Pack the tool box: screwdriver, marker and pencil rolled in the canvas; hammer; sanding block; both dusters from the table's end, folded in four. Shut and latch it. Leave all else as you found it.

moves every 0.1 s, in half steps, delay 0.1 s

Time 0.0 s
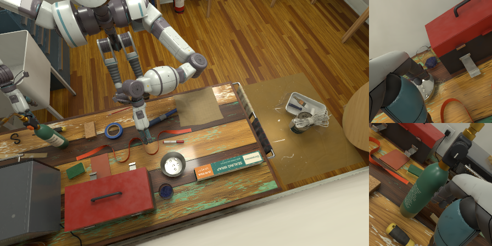C563 R284746389501600500538500408119t521486652i530630654m506630655e239610485 L440744366500600500462500593119t522514652i530370654m506370654e511727466

hold
L520504510t500497501i500503501m500504500
L552510525t500493501i500507501m500507500
L574512537t500490501i500510501m500510500
L580512539t500490500i500510500m500510500e552498571
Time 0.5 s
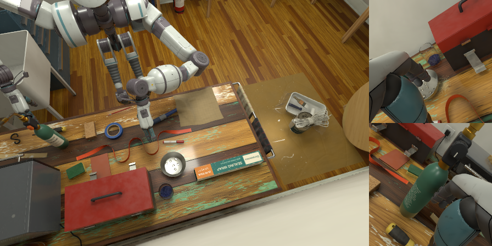C563 R284746389501600500538500408119t521486652i530630654m506630655e239610485 L450745371500600500462500593108t522506653i530378655m506377654e517728474

L580514539t500490500i500509500m500511500
L578514539t499490500i500509500m500511500
L576514537t499490500i500510500m500511500
L578514536t500489500i500510500m500510500e539492574
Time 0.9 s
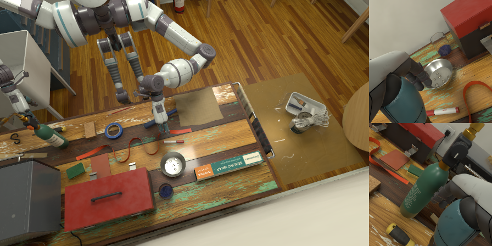C563 R284746389501600500538500407119t521486652i530630654m506630655e239610485 L467748379500600499462501593082t521493653i530391655m506391654e527728490

L578514539t500489500i500510500m500510500e537486575
L578512539t500490500i500510500m500510500
L579514538t500491500i500505500m500505500
L576516537t500498500i500505500m500505500
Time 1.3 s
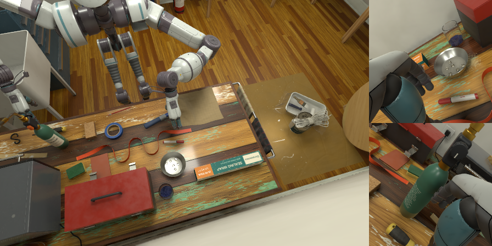C563 R284746389501600500538500408119t521486652i530630654m506630655e239610485 L484752387500600500462500593057t521481653i530403655m506403654e535726507

L576512537t500498500i500504500m500504500
L578514539t500501500i500502500m500501500e522480574
L579514538t501490499i500507499m500503499e520474573
L579514538t500499500i500501500m500501500e516474571
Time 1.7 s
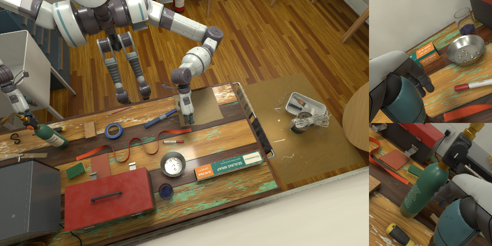C563 R284746389501600500538500408119t521486652i530630654m506630655e239610485 L501755395500600500462500593050t521478653i530408655m506406654e540721524

L576514537t500497500i500502500m500502500e514476567
L576514537t500503500i500497500m500499500
L578514539m500499500
L579512538
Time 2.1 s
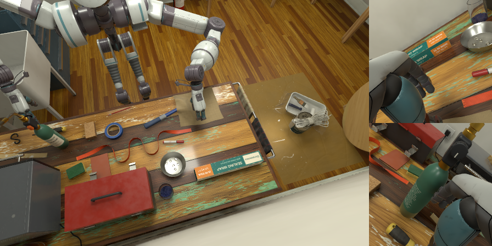C563 R284746389501600500538500407119t521486652i530630654m506630655e239610485 L518758403500600500462500593050t522477653i530407655m506407654e543716538

L578514539
L578512539
L578514539
L576514537
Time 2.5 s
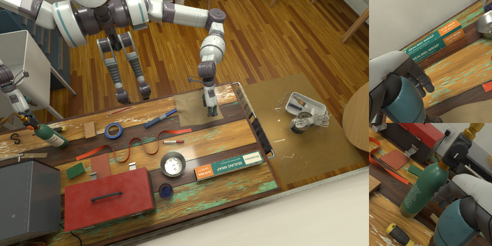C563 R284746389501600500538500408119t521486652i530630654m506630655e239610485 L535760412500600500462500593051t522478653i530406655m506407654e543711551

L556510527
L527504512
hold
hold
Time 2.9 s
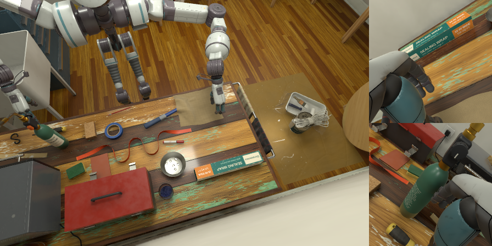C563 R284746389501600500538500407119t521486652i530630654m506630655e239610485 L543762415500600499462500593051t522478653i530406655m506407654e543709555

hold
hold
L504522505e501492504
L507544510e499498508
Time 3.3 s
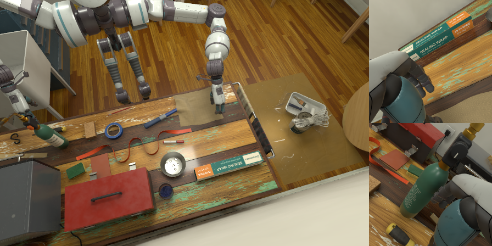C563 R284746389501600500538500407119t521486652i530630654m506630655e239610485 L543764415500600500462500593051t522478653i530406655m506407654e543708555

L511552511e497506512
L511552511497500500500e497504512
L511550511
L510550513499500498500
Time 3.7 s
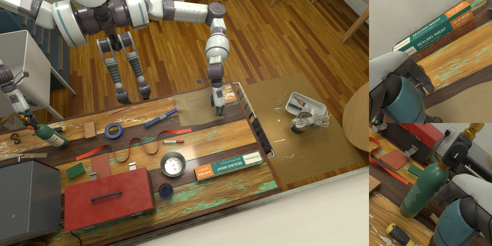C563 R284746389501600500538500408119t521486652i530630654m506630655e238610485 L546775418500600499462501593051t522478653i530406655m506407654e543709558

L511552511499500498500
L510550510
L505538506
L502524503
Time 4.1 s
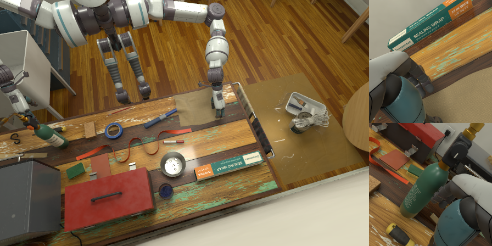C563 R284746389501600500538500408119t521486652i530630654m506630655e238610485 L547785420501600498462502593051t522478653i530406655m506407654e542711559

L500518500
L500520500
L500522500
L500518500
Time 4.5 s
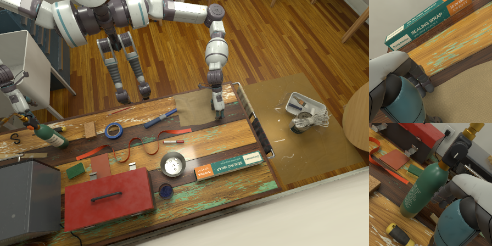C563 R284746389501600500538500408119t521486652i530630654m506630655e238610485 L548790420501600498462502593051t522478653i530406655m506407654e542713559

L500510500
L500510500t500499500
hold
hold
L500506500t500499501i500501500
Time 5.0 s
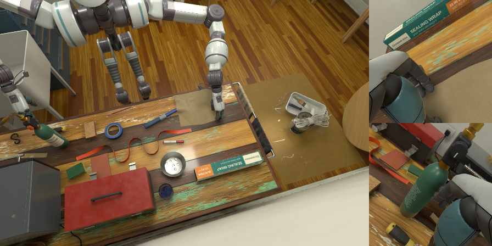C563 R284746389501600500538500408119t521486652i530630654m506630655e238611485 L548790420501600499462501593051t521477653i530406655m506407654e542713558

L500504500i500502500m500501500
Lt500496500i500505500m500504500
Lt500495500i500505500
Li500505500m500504500
Lt500495500i500505500m500504500
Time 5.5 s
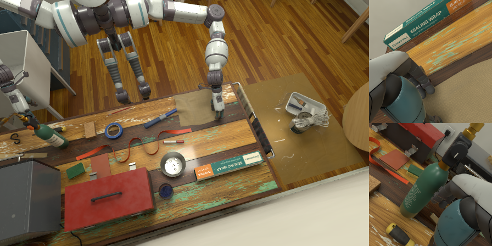C563 R284746389501600500538500408119t521486652i530630654m506630655e238611485 L548790420501600499462501593044t521475654i530412655m506411654e542713558

Lt500495500i500505500m500504500
Lt500494500i500505500m500504500
Lt500494499i500505500m500504500
L502506499497500500500t500493499i500505500m500504500
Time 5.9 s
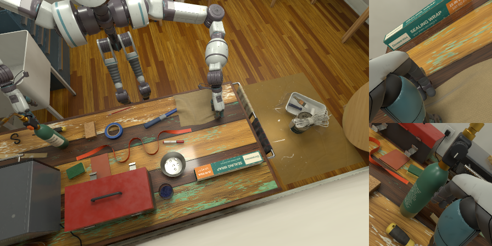C563 R284746389501600500538500408119t521486652i530630654m506630655e238611485 L548790420501600499462501593035t521472654i530419655m506416654e542713558

Lt500494500i500505500m500504500
Lt500495500i500505500m500504500
L499506498t500495500i500505500m500504500
Lt500493500i500505500m500504500
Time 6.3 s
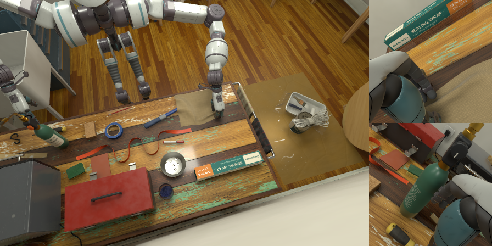C563 R284746389501600500538500408119t521486652i530630654m506630655e238610485 L548789420501600498462502593026t521469654i529425655m506421654e542713559

Li500505500m500504500
Lt501492499i500506500m500504500
Lt501491499i500506500m500504500
Li500506499m500504500
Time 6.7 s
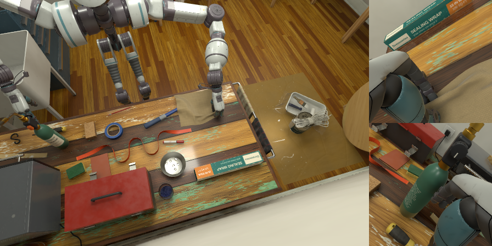C563 R284746389501600500538500408119t521486652i530630654m506630655e238611485 L548790420501600498462502593014t521463654i529432655m506426654e542713559

Lt500494499i500506499m500504500
Lt500494500i500505500m500505500
Lt500494500i500504500m500505500
Lt500494500m500505500
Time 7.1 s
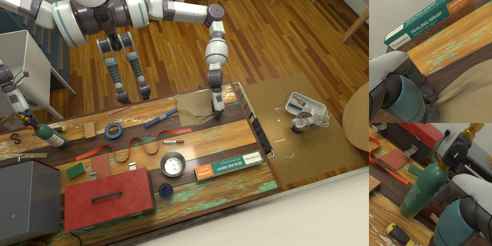C563 R284746389501600500538500408119t521486652i530630654m506630655e238610485 L547789420501600498462502593003t521458654i530437655m506432654e542713559

Lt500492499m500505500
Lt500491499m500505500
Lt500491499m500505500
Lt500495499i500503499m499500500
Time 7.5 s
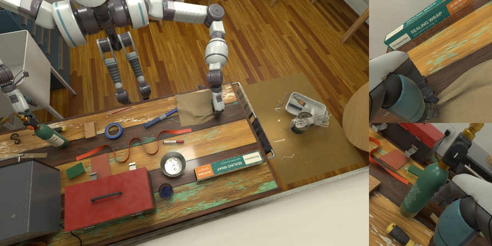C563 R284746389501600500538500407119t521486652i530630654m506630655e238610485 L547789420501600498462502593000t521455655i530437655m506438655e542713559

Lt502481494i500512496m500504498
Lt504468487i499521491m501509495
Lt505459481i498527487m501512493
hold
hold
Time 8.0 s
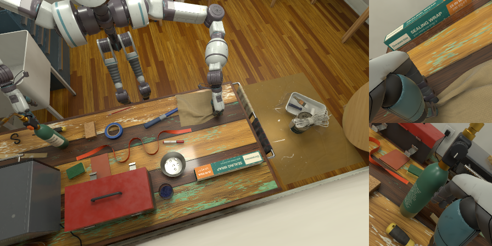C563 R284746389501600500538500407119t521486652i530630654m506630655e238610485 L547789420501600498462502593000t520453654i530437655m504442653e542713559

hold
Lm503508496
hold
hold
hold
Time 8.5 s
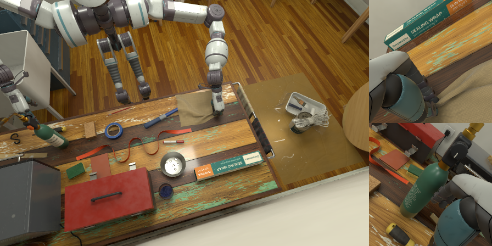C563 R284746389501600500538500408119t521486652i530630654m506630655e238610485 L548789420501600498462502593000t521453654i530437655m507441653e542713559

Lm500510494
L503500498
L506488498
L508478497m502508495
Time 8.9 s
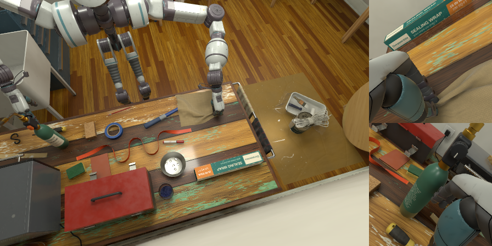C563 R284746389501600500538500407119t521486652i530630654m506630655e238610485 L548789420501600498462502593000t521453654i530437655m505442653e542713559

L508472497
L514478495
L528488491
L540498490m502509495
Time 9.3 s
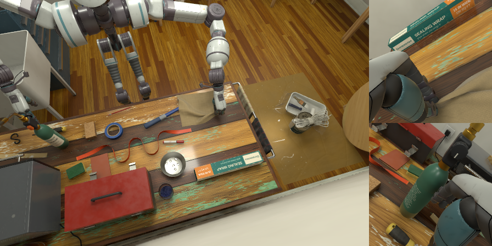C563 R284746389501600500538500407119t521486652i530630654m506630655e238610485 L551784419501600497462503593000t521453654i530437655m505441653e542712558

L544502489
L543502487
L541500488
L541500488
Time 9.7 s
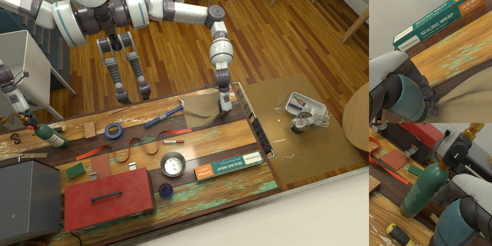C563 R284746389500600500538500407119t521486652i530630654m506630655e238610485 L560784416500600498462502593000t521453654i530437655m508440653e542714555

L541500488e502500483
L541500488
L543498490
L541500488
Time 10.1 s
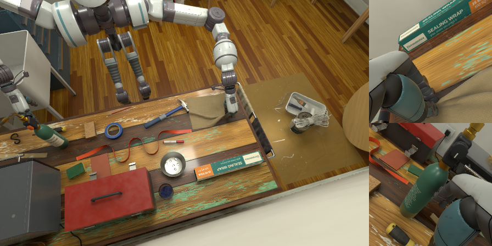C563 R284746389501600500538500408119t521486652i530630654m506630655e238610485 L569784413500600498462502593000t521453654i530437655m508440653e542714551

L541500488
L538502484
L535506476
L531508468
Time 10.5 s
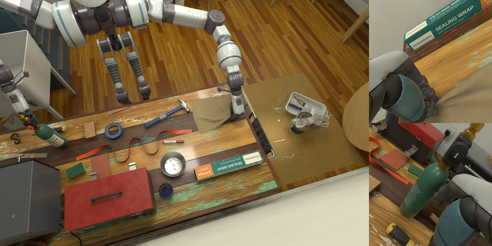C563 R284746389500600500538500408119t521486652i530630654m506630655e238610485 L578785410500600498462502593000t521453654i530437655m508440653e542717546

L530508467
L530508467
L530508467
L523506475
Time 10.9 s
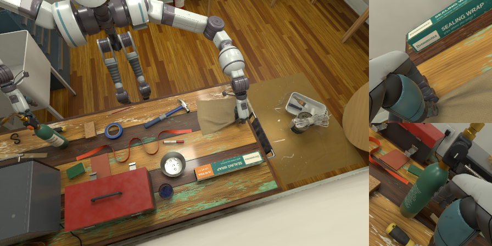C563 R284746389500600500538500408119t521486652i530630654m506630655e238610485 L584786403500600498462502593000t521453654i530437655m508440653e541722536

hold
L502500499
hold
hold
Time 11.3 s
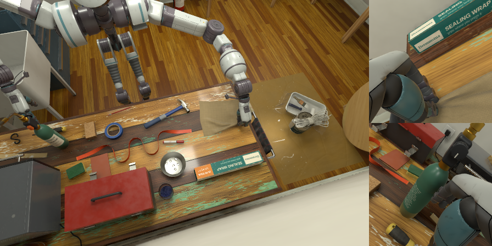C563 R284746389501600500538500408119t521486652i530630654m506630655e238610485 L587787400501600498462503593000t521453654i530437655m508440653e541722534

L497504492499508498500
L492506486499516498500
L489508483500518500500
L491506482500518500500
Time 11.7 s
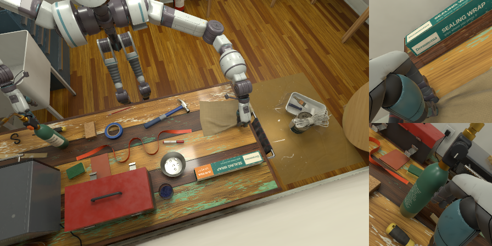C563 R284746389501600500538500407119t521486652i530630654m506630655e238610485 L585788399501600497470503595000t521453654i530437655m508440653e540723532

L491506484500518500500
L492506486500518500500
L495504486t504471488i499517492m499504497
Lt501492496i500499498m498491500e500496487
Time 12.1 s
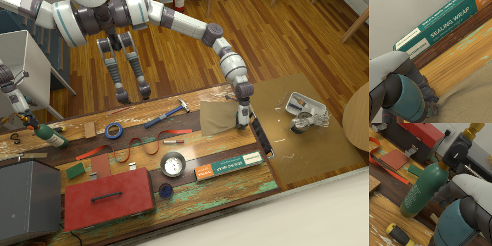C563 R284746389500600500538500407119t521486652i530630654m506630655e238610485 L583789395501600497482503598000t521453654i530437655m508440654e539725528

L501502494501500502500t500507499i499485501m498486500
L501500494t499511500i497484500m499483501
L500500493t500513501i498486499
L502500493t500502500i499500499m500499501
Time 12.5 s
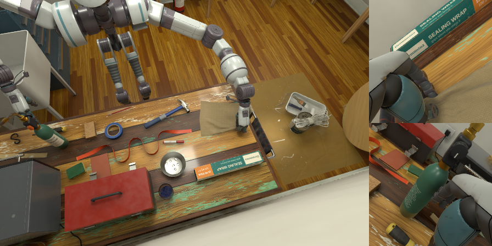C563 R284746389500600500538500407119t521486652i530630654m506630655e238610485 L583789394500600498482502598016t521459653i530423655m506424654e539725526

L502500493t500501500i500501500m500500501
L501500492t500504500i500498500m500497500
L501500492t500508500i500493500m500492500
L502500493t500511500i500490500m500490500
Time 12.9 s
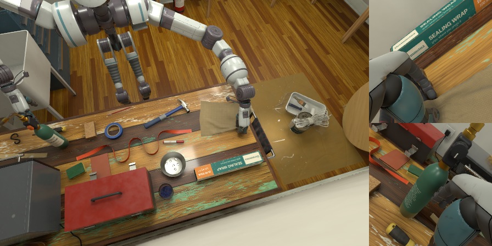C563 R284746389501600500538500407119t521486652i530630654m506630655e238610485 L584789392500600498482502598023t521464653i530421654m506421654e539726524

L502500493t501514500i500489500m500489500
L501500492t501514500i500491500m500491500
L501500492t501511500
L501500492t500502500
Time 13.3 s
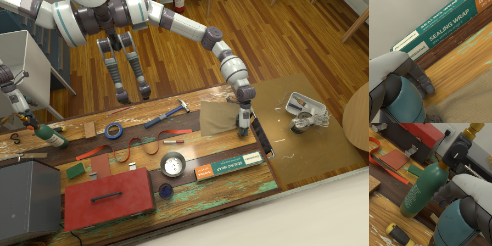C563 R284746389501600500538500408119t521486652i530630654m506630655e238610485 L584789390500600498482502598051t522480653i530408654m506408655e538726522

L500500493t500497500
L500494493
L494468499t499497500
L487440503e512470519
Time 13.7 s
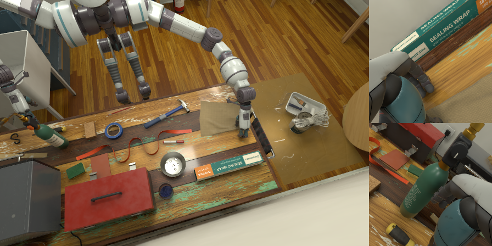C563 R284746389500600500538500407119t521486652i530630654m506630655e238610485 L584788389500600498482502598051t522479653i530407654m506407655e538725521

L484424505
L481422505
L482426506
L484432505
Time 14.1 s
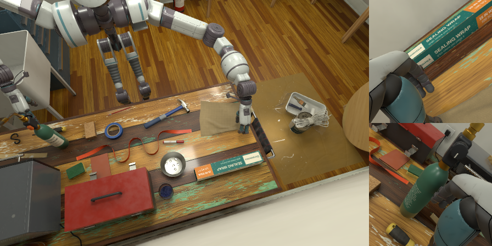C563 R284746389501600500538500407119t521486652i530630654m506630655e239610485 L580772390501600497482503598050t521477653i530407654m506407655e541719525

L491458502
L497484500
hold
hold
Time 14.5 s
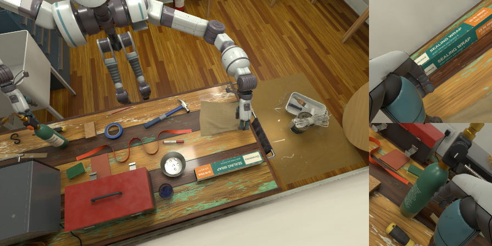C563 R284746389501600500538500407119t521486652i530630654m506630655e239610485 L578764391500600497482503598050t521477653i530407654m506407655e541717526

R500514500497502500500t500501501i500499501m500498500e457546520
R498526501496506498500t500505501i500495501m500495500e424590538
R498532501496508498500t500508501i500492501m500492500e424602536
R500532500494506499500t500510501i500492500m500490500e446582521
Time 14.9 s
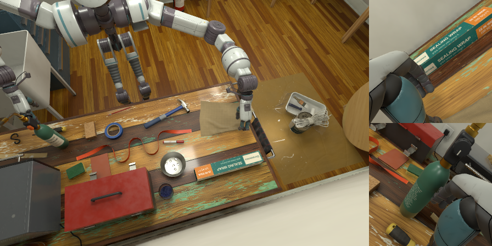C563 R284749389501600498535498406115t521489652i530623656m506627654e227625491 L579765391500600498482502598050t521477653i530407654m506407655e541717526

R504530499494506499500t500511501i500496499m500490500
R507530500494506499500i500497498m500489500
R503530500494506499500i500496499m500489500
R500532500494508499500t500502498i500493499m500489500
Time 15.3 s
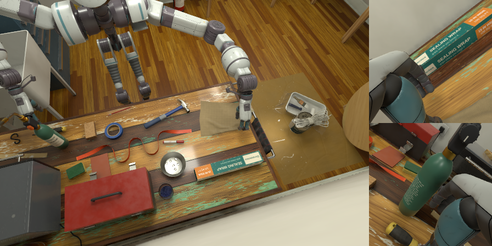C563 R285756389502600494531494405092t522502654i530615655m506613654e218640494 L579765390500600498482502598050t521477653i530407654m506407655e541717526

R500532500494508499500t500505499i500491500m500490500
R501530502494506499500t500509500i500490500m500490500
R503530500497506500500t500510500i500489500m500495500
R504530499496506498500t500511500i500491500m500495500
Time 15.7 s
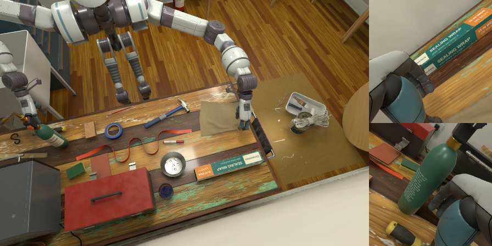C563 R285763389503599490526489404072t522509653i530604655m506600655e214652495 L578764390500600497482503598050t521477653i530407654m506407655e541717526

R503532500494506499500t500509500i500496500
R501530502494506499500t500503500i500497500m500498500
R502528499497504500500t500503500
R504526495t500505499i500495499m500498499
